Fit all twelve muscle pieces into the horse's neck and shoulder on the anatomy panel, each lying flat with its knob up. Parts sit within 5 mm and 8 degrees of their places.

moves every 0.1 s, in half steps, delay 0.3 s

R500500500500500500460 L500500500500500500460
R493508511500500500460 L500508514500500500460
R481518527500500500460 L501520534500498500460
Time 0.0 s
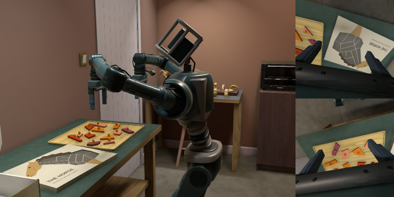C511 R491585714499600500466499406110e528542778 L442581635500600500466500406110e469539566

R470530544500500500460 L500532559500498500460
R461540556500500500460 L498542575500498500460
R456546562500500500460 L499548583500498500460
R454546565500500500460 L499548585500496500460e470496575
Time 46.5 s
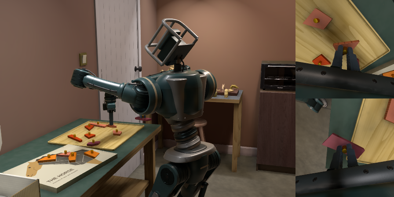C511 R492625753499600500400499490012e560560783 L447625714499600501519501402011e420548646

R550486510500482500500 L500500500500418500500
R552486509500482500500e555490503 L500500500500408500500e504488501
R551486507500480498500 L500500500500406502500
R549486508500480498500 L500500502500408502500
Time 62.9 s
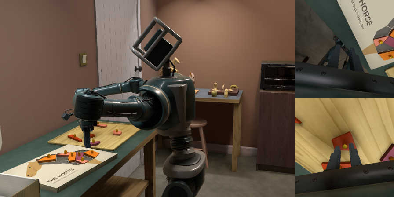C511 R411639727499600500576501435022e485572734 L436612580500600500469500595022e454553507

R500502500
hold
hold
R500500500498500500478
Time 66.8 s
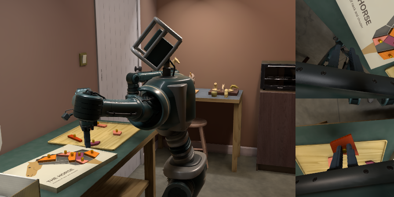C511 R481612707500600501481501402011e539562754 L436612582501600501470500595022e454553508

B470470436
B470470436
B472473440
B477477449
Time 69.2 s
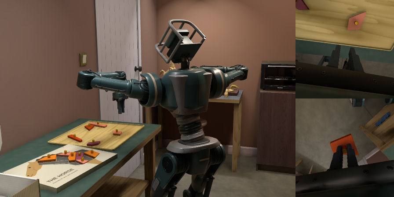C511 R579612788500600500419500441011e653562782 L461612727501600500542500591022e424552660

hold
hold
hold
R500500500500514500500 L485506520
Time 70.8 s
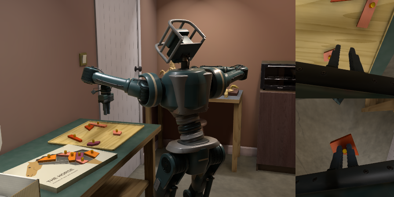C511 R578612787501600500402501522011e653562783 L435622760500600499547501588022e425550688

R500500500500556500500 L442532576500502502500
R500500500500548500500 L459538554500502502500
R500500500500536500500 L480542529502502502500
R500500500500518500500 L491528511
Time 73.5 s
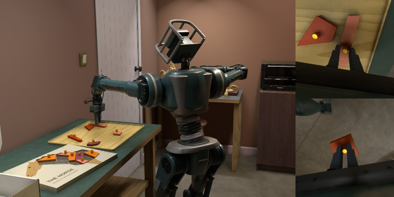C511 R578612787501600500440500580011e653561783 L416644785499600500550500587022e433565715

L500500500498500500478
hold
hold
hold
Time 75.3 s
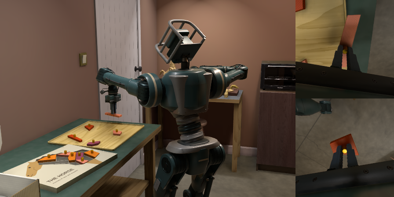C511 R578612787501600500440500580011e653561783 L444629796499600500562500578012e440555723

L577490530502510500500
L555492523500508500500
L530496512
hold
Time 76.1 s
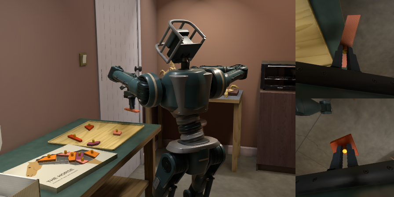C511 R578612787501600500440500580011e653561783 L473625807500600500572500570012e454555736

B498502504
B495506514
R500498498 B491512528
B487519542
B482524554
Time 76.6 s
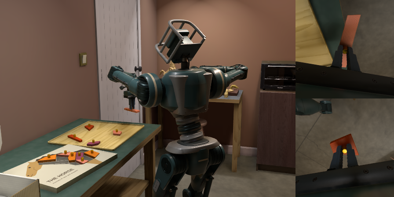C511 R578612787501600500440500580011e652561783 L473625807500600500571500570012e454555735

B479527564
B477529569
B476530571
B476529570
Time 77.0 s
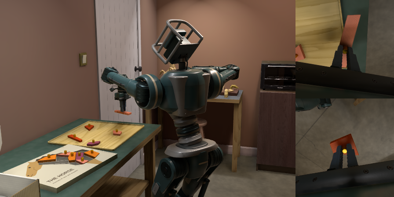C511 R562612780501600500431500572011e636561785 L455625788500600500563500578012e445554714

B478527566
B481524558
R502500502500502502500 B485520547
B489515534
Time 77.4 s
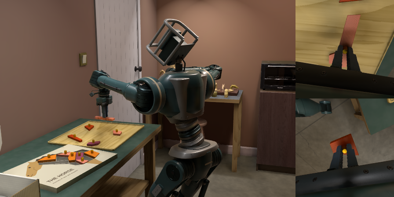C511 R536612764501600500417500556011e608561785 L430625749500600500545500590012e436555675

B494508520
B498503509
B501504511
B502510524
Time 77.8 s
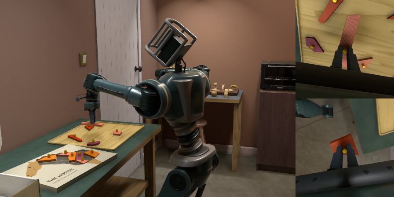C511 R521612750500600501410500544011e589561781 L418625719500600501531499595012e435555647

B502518540
B502524553
B502527563
B502529569
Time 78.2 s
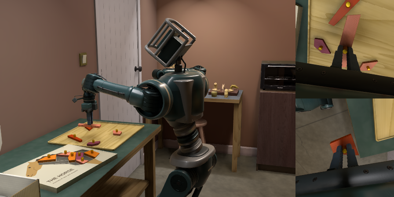C511 R516612747500600500408499540011e582561781 L415624711499600500526500596012e434554640

B502530571
B502530571
B501529566
B501526559
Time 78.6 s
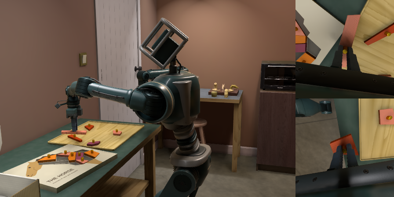C511 R492612730500600501402500522011e551561776 L399625677500600500508500600012e432554610

B502520549
B502514536
B501509521
hold
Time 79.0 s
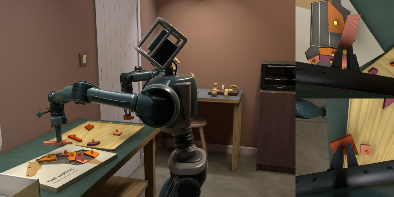C511 R470612707500600501400500502011e519561764 L390625636500600500488500599012e435555577

hold
hold
hold
hold
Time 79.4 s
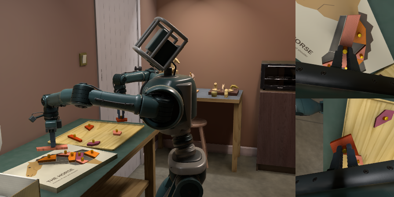C511 R463612698500600501400500495011e507561758 L388625621500600500481500598012e438555566

hold
R500500500
hold
hold
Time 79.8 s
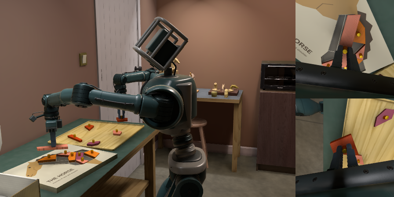C511 R463612698500600501400500495011e508561758 L388625622500600500481500598012e438555567

L500514500
L500530498
L500536498
L498532498
L498522498
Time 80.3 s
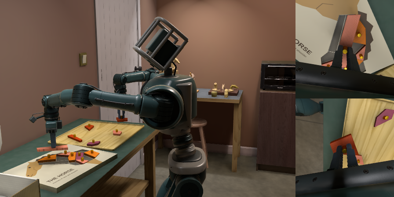C511 R463612698500600501400500495011e508561758 L389627621500600500481500598012e438555567

L500510500
hold
hold
hold
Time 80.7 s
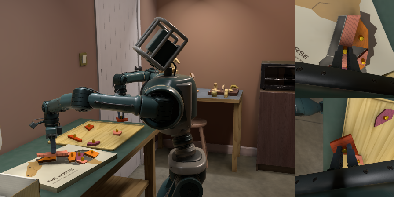C511 R463612698500600501400500495011e508561758 L388633621500600500481500598012e438559567

L500508498493498507500
L500518498488498514500
L502520500490500513500
L502516500493500509500
L500512500
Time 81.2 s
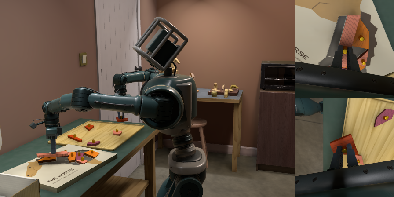C511 R463612698500600501400500495011e508561758 L388633621499600499481500598012e438558567

L500510502
L503506504
L504502503
L504504501505500493500
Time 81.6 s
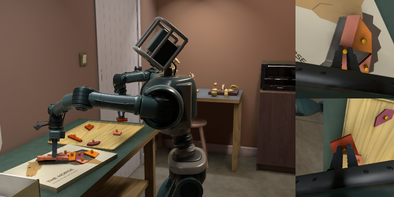C511 R463612698500600501400500495011e508561758 L388637621490599492480506598012e438558569

L500508498509500489500
L497512496511500489500
L496512499509500489500
L498510500
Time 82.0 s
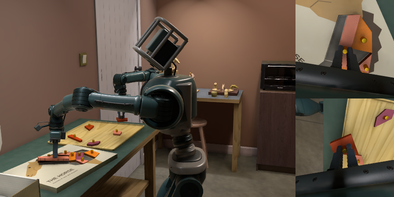C511 R463612698500600501400500495011e508561758 L389638622492600494480505598012e437559569

L498506500
L500504500
L500504498
L500504500
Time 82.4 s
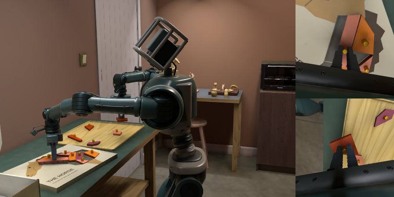C511 R463612698500600501400500495011e508561758 L388641621500600499480501598012e437563568

L500504500
hold
hold
L500504500500500498510
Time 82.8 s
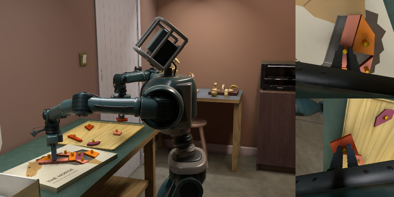C511 R463612698500600501400500495011e508561758 L388642621500600499480501598012e437564568

hold
hold
L500498500
hold
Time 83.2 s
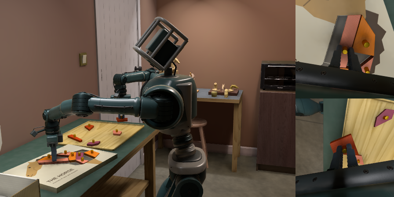C511 R463612698500600501400500495011e508561758 L388642621500600499480501598017e437564568

hold
R482504482 L500472500
R461508463 L505446495
R445512447 L527438474500504500500
R435512438 L551444455500508500500
R430512431 L567456441502508500500
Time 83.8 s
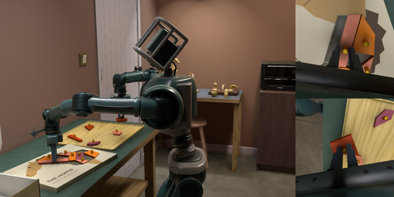C511 R462612697500600501400500495011e505560758 L389640621500600499480501598022e437563568

R428514431 L576470433502508498500
R427516433e419490438 L580476431500508498500e537462410
R429514433 L578476433500508498500
R429512433 L580476433500508498500
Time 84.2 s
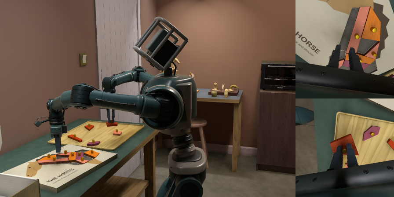C511 R448615684500600501400500495011e485557748 L398628613499600500484500599022e440553554

R428514431 L580476431500508498500
R429514433 L580476431500508498500
R429514433499498504500 L580478433500508498500
R427514433 L580478433500508498500
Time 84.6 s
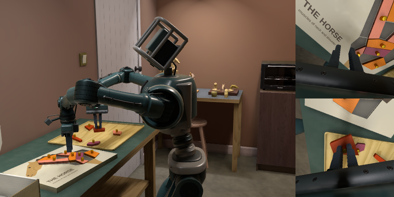C511 R432618669500600501400500495011e468556734 L415622598500600500490500600022e449546534

R427514433e458508415 L578476433500510498500e575506427
R429514433 L578476431500510498500e582514431
R429512433 L576478433500508498500
R429516433 L563482445500506498500
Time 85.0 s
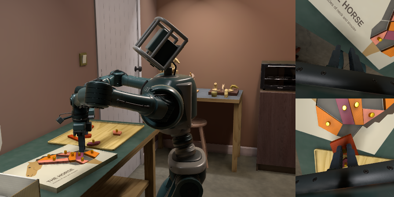C511 R417621654499600500400499494011e456559717 L432617583500600500496500600022e463545516

R431522438 L547486459498506498500
R450532458 L525492478
R473536477
R487528494 L502500500500500500500
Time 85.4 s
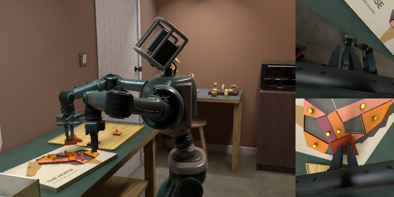C511 R401625639499600500400499494011e449563696 L447612569500600501502499600022e480551502

R496514499
hold
R500500502
hold
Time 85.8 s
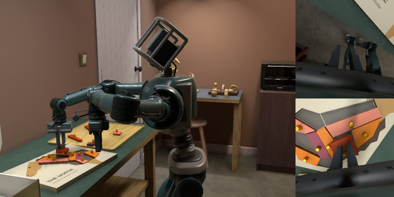C511 R394631633499600500400499494011e448568684 L450611567500600500504500600022e484553500

hold
hold
hold
hold
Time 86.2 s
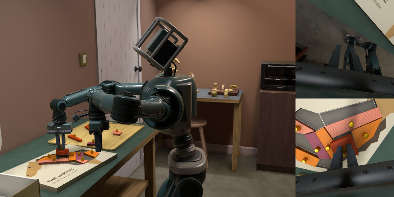C511 R394632633499600500400499494011e448569685 L450611567500600500504500600022e484553499

R498500502
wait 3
R500510500507500493500
R500520500514500486500
R501522496513500488500
R502518498509500493500
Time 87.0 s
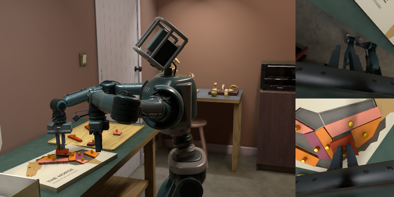C511 R394632633499600500400499494011e448569685 L450611567500600500504500600022e484553499

R500514500 L500500502
R498512500
R497506496
R495502495
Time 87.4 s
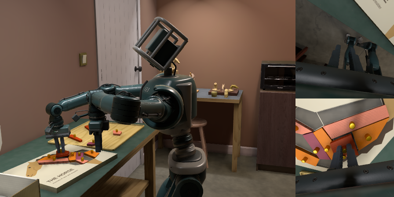C511 R394636633507599509400507494011e448572674 L450611566500600500504500600022e484553499

R496502499495500505500
R500506500489500510500
R503508504487500512500
R503508504489500510500e496494545
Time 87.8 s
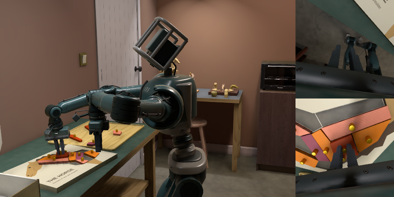C511 R393638632507599509400508494011e449574671 L450611567500600500504500600022e484553500

R502506502e499494522
R502504500
R502506500
hold
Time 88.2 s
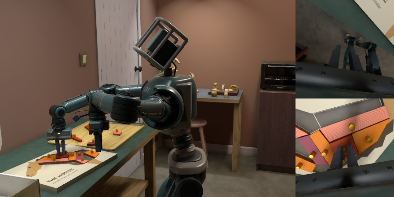C511 R393640633500600501400500494011e448573682 L450611567500600500504500600022e484553500

R500504500
R500504500
hold
hold
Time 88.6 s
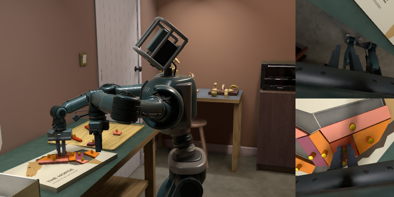C511 R393641633499600501400500494011e448573683 L450611567500600500504500600022e484553500

R500502500500500500510
hold
hold
hold
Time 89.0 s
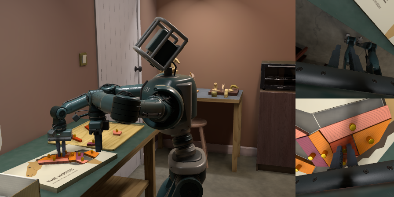C511 R393641633499600500400499494011e448573683 L450611567500600500504500600022e484553500

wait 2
R500472502 L490504519
R499448508 L479508541
R499444540 L470510562
R504456574 L466512575e422456567
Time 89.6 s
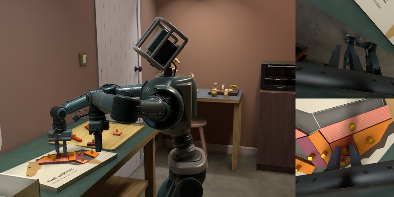C511 R393641633499600500400499494021e448573683 L450611567500600500504500600022e484553500

R505474596 L462514582e423460575
R505490602e518486588 L462514580
R506496604e523488586 L462514578
R506496604e527488579 L462514580
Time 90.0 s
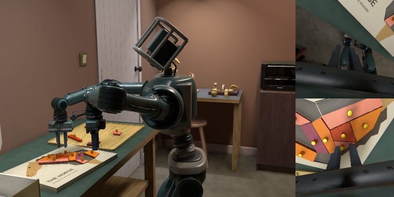C511 R394631641499600501400499494021e448567692 L444614579500600500504500600022e470545510

R506498604500498500500 L462514580
R504498604 L462514580
R504496604 L462514580
R504496604 L462514580500498502500
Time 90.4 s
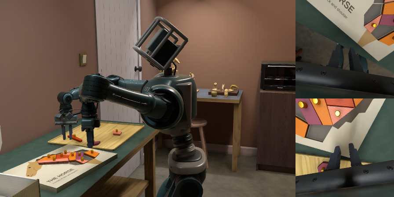C511 R395629664499600500400499494021e453564711 L436617597500600500504500600022e456540527

R506496604e533498552 L462514580
R506498604500500498500e534492546 L462514580
R504496604 L462514580
R506496604 L462514580
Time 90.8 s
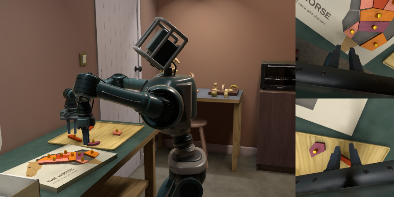C511 R396628687498600500400498493021e461565726 L428620615500600500503500600022e446542545

R506496604 L460514580
R505498602 L460514580
R504498604 L462514580
R503496600e520498517 L464514577
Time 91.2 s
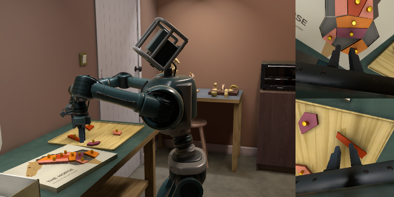C511 R398627710499600500400499493021e468564735 L420623632500600500503500600022e440547563

R503496584500498500500 L468512565
R502496562 L476508548
R502500534 L487504524
hold
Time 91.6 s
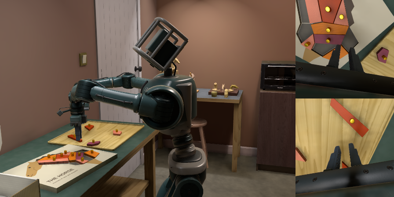C511 R399627730499600500400499493021e473565741 L413626648501600500503500600022e440553582

L498500498
hold
hold
hold
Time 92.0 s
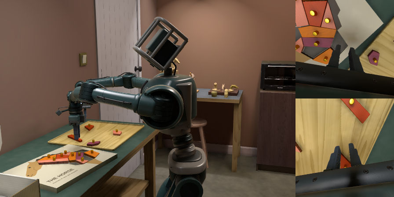C511 R399626741499600499400499492021e474566741 L409627657500600500503500600022e441557590

B500499500
B498495502
B496489504
B495483506
B494479508
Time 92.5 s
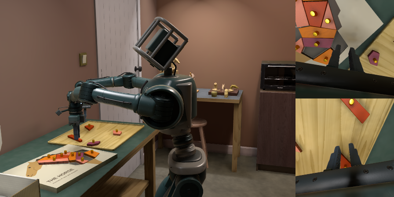C511 R399626741499600500400499492021e474565742 L409627656500600500503500600022e441557590

B492475509
B491471511
B490467512
B490465512
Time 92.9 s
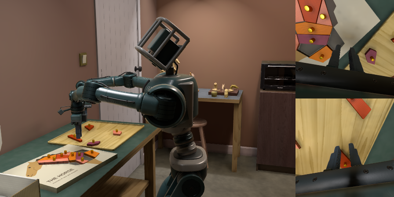C511 R400626745499600500400499490021e475565747 L411627661500600500501500600022e444557595

B489465513
B489464513
B489464513
B490466512
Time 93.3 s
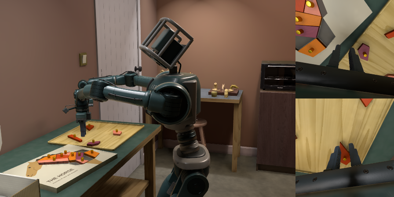C511 R401626754499600500401499487021e476565758 L415627670500600500498500600022e450557605

B490469512
B491472511
B493475509
B494479507
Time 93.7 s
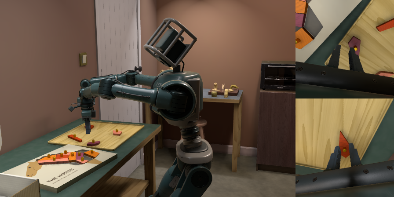C511 R402626763499600500401499484021e477565771 L419627679500600500494500600022e457557617

B495485506
B497490504
hold
hold
